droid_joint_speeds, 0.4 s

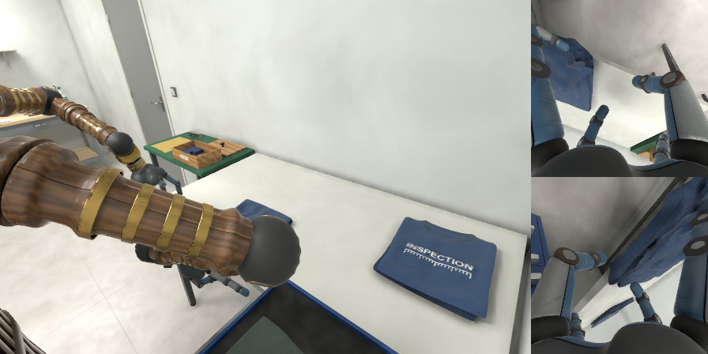R joints 44 64 -141 125 -3 -87 119, 506 -126 22, 66 -4 -75, 74 -11 66, 70, tips 0 -45 179, 144 0 159, 0 45 179, -146 0 157. L joints 62 83 -122 137 44 -65 62, 500 199 148, 28 -13 -95, -86 40 -31, 70, tips 0 45 179, 146 0 158, 0 -45 179, -144 0 160. Torso joints 446. Base. Camera 175 -724 694, 61 64 -47, 69 -72 -8

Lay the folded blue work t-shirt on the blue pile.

[-0.03, -0.03, -0.06, -0.13, -0.16, 0.05, 0.04, 0.64, 0.000, 0.000, 0.000, 0.000, 0.000, 0.000, 0.000, 0.000, 0.000, 0.000, 0.000, 0.000, 0.00, 0.00, 0.00, 0.00, 0.00, 0.00, 0.00, 0.64, 0.000, 0.000, 0.000, 0.000, 0.000, 0.000, 0.000, 0.000, 0.000, 0.000, 0.000, 0.000, -0.001, 0.000, 0.000, 0.000]
